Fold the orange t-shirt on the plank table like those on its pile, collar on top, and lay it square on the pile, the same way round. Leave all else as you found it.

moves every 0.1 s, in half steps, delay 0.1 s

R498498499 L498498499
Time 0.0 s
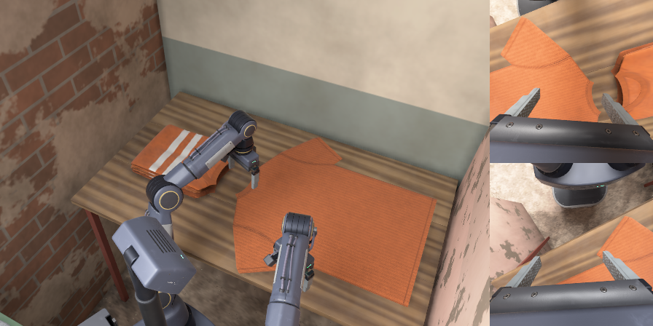C545 R536792425500600500435500576110e520746349 L499780511500600500435500576110e442752467

R498496499 L498496499
R498492499e500492500 L499490497e500492500
R499484497e500482500 L499482497e500482500
R499474497e500474500 L499474497e500472500
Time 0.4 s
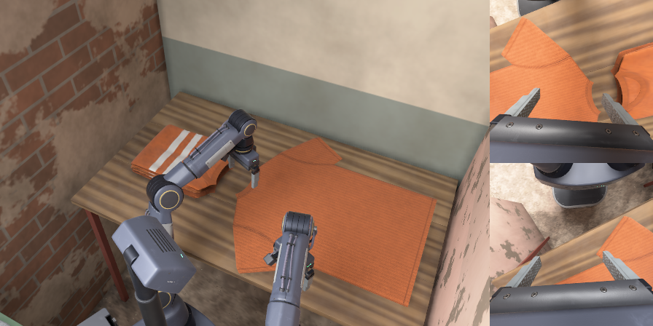C545 R536790425500600500435500576110e520746349 L499778511500600500435500576110e442751468

R499466497e500466500 L498468499e500466500
R498458499e502460501 L498458499e500460500
R498452499e501458503 L498450499e504458502
R499448497e501458503 L499446497e508460502
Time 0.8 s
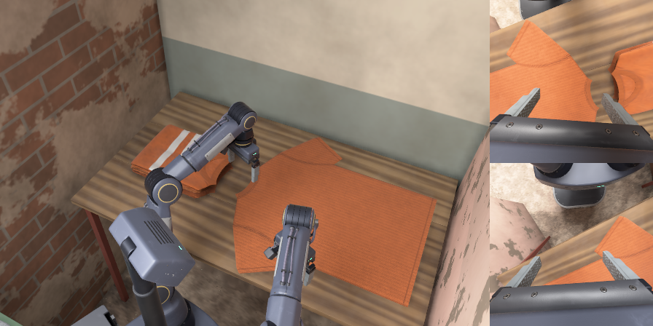C545 R536782425500600500435500576110e520738349 L499770511500600500435500576110e442744468

R499450497e501458503 L499450497e506460501
R498456499e499458502 L499456497e502460501
R498460499e499460502 L498462499e500460500
R498458499e502458501 L498458499e500460500
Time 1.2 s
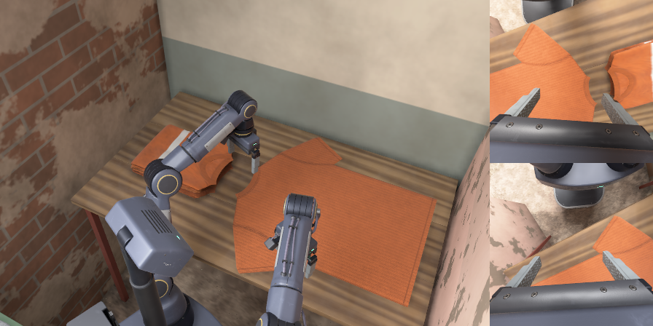C545 R536772425500600500435500576110e520729349 L499760511500600500435500576110e443735468

R499458497e502460501 L499458497e502460501
R499458497e500460500 L499456497e502460501
R498460499e500460500 L499460497e502460501
R498458499e499460502 L498458499e502460501
